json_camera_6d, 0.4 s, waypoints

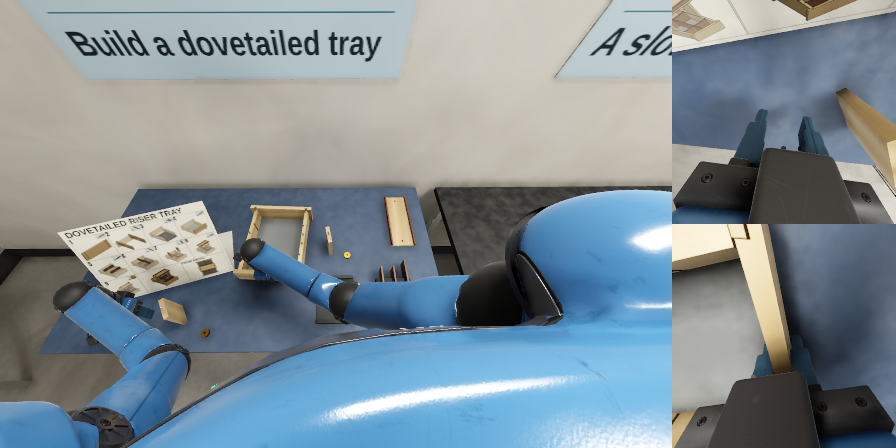R -245 198 852, -1 53 85, -4 85 -53, 19. L -649 300 748, 0 53 85, 100 4 -2, 40. Base. Camera 856, 0 -54 -84
{"right": {"position": [-0.245, 0.198, 0.852], "rotation": [0.999, 0.038, -0.018, -0.042, 0.846, -0.531], "gripper": 0.019}, "left": {"position": [-0.649, 0.300, 0.748], "rotation": [0.040, -0.845, 0.533, 0.999, 0.036, -0.018], "gripper": 0.040}, "base": [0.000, 0.000, 0.000]}

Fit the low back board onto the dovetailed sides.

{"right": {"position": [-0.245, 0.198, 0.852], "rotation": [0.999, 0.040, -0.018, -0.043, 0.846, -0.532], "gripper": 0.042}, "left": {"position": [-0.649, 0.300, 0.749], "rotation": [0.040, -0.845, 0.533, 0.999, 0.036, -0.019], "gripper": 0.040}, "base": [0.000, 0.000, 0.000]}
